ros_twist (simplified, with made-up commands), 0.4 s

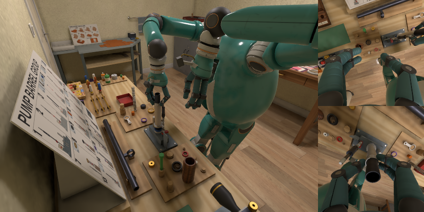R 400 94 218, 1 0 -100, 70 -71 1, 22, tips 0 -20 145, 12 20 146, -12 20 146. L 338 287 333, 25 -2 -97, -9 -100 0, 44, tips 0 31 145, 12 -30 147, -12 -30 147. Base. Camera 542 733 617, -19 -82 -54, -97 23 -1

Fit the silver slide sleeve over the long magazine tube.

right_twist: {linear: {x: -0.001, y: 0.000, z: -0.043}, angular: {x: 0.00, y: 0.00, z: 0.00}}
right_gripper: {position: 0.009}
right_thumb: {thumb_x: 0.000, thumb_y: -0.031, thumb_z: 0.013}
right_index: {index_x: 0.000, index_y: 0.024, index_z: 0.007}
right_middle: {middle_x: 0.000, middle_y: 0.025, middle_z: 0.008}
left_twist: {linear: {x: 0.000, y: 0.000, z: 0.000}, angular: {x: 0.00, y: 0.00, z: 0.00}}
left_gripper: {position: 0.045}
left_thumb: {thumb_x: 0.000, thumb_y: 0.000, thumb_z: 0.000}
left_index: {index_x: 0.000, index_y: 0.000, index_z: 0.000}
left_middle: {middle_x: 0.000, middle_y: 0.000, middle_z: 0.000}
cmd_vel: {linear: {x: 0.000, y: 0.000}, angular: {z: 0.000}}
